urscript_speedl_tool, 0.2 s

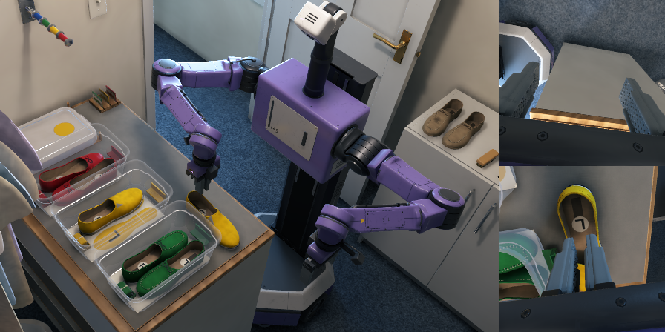R -8 1269 1110, 0 100 0, 70 0 72, 13. L 319 1224 809, 0 100 0, -71 0 -70, 94. Base. Camera 2204, 8 72 69, 99 -11 0

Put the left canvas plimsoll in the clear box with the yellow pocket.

speedl(in_tool([-0.028, -0.004, 0.082, 0.01, 0.02, 0.00]), a=5) # right
rq_move(220) # right
speedl(in_tool([0.000, 0.000, 0.000, 0.00, 0.00, 0.00]), a=5) # left
rq_move(0) # left
set_base([0.000, 0.000, 0.00])
